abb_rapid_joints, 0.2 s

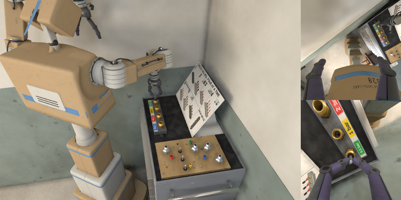R joints 82 25 -105 72 -70 -1 48, 442 -255 88, 0 2 -100, 1 100 2, 3, tips 0 -10 146, 0 10 147. L joints 167 -5 -127 87 -42 79 -78, 296 60 535, 0 0 -100, 0 -100 0, 126, tips 0 75 146, 0 -74 147. Torso joints 755. Base. Camera -552 -729 941, 69 36 -63, 42 -91 -6
T_ROB_R: MoveAbsJ [81.8,25.0,-104.6,71.5,-69.8,-1.1,47.6], vmax, fine, tool0;
T_ROB_R: g_MoveTo 3.5;
T_ROB_R: Set_thumb [0.0,-10.4,145.7];
T_ROB_R: Set_index [0.0,9.7,146.5];
T_ROB_L: MoveAbsJ [167.2,-4.6,-127.3,87.0,-41.5,78.7,-78.5], vmax, fine, tool0;
T_ROB_L: g_MoveTo 126.1;
T_ROB_L: Set_thumb [0.0,74.6,146.0];
T_ROB_L: Set_index [0.0,-74.1,146.5];
Set_torso [754.9];
Set_base [0.0,0.0,0.0];

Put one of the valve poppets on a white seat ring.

T_ROB_R: MoveAbsJ [80.8,24.3,-105.0,69.8,-68.7,-1.1,46.6], vmax, fine, tool0;
T_ROB_R: g_MoveTo 0.0;
T_ROB_R: Set_thumb [0.0,0.1,141.0];
T_ROB_R: Set_index [0.0,-6.2,139.6];
